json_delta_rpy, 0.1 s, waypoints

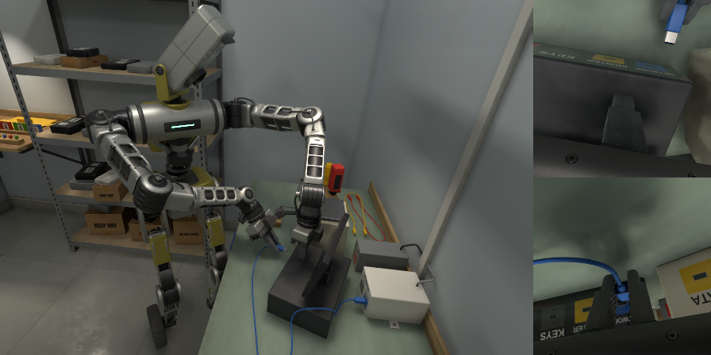R 413 199 33, 52 36 -77, -54 84 2, 14. L 523 219 87, 0 0 -100, -50 87 0, 0. Base. Camera 1020 -239 697, -75 47 -47, 51 86 5

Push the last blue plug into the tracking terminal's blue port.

{"right": {"position": {"x": 7.5, "y": 4.9, "z": -12.0}, "rotation": {"roll": -0.3, "pitch": -0.1, "yaw": 0.1}, "grip": 0.00}, "left": {"position": {"x": -3.4, "y": 2.0, "z": -10.0}, "rotation": {"roll": 0.0, "pitch": -0.1, "yaw": 0.0}}, "base": {"forward": -0.3, "left": 0.3, "turn_left": 0.0}}
